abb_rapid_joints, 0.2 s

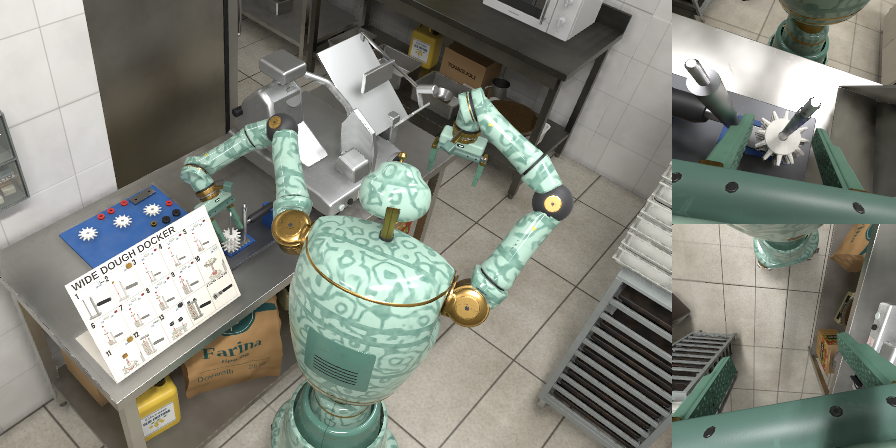R joints 158 22 -92 87 -91 142 -161, 338 -85 459, 0 0 -100, 0 100 0, 110. L joints 128 27 106 110 -105 -104 -8, 166 481 99, -15 -65 -75, -98 22 1, 63. Torso joints 266. Base. Camera -979 -215 1498, 67 22 -71, 40 -91 11
T_ROB_R: MoveAbsJ [158.0,22.4,-91.9,87.1,-91.0,141.7,-161.1], vmax, fine, tool0;
T_ROB_R: g_MoveTo 110.0;
T_ROB_L: MoveAbsJ [127.8,26.7,106.1,110.2,-105.2,-103.5,-7.6], vmax, fine, tool0;
T_ROB_L: g_MoveTo 63.2;
Set_torso [265.9];
Set_base [0.0,0.0,0.0];

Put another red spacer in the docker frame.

T_ROB_L: MoveAbsJ [128.8,27.6,105.2,107.4,-105.4,-105.8,-5.2], vmax, fine, tool0;
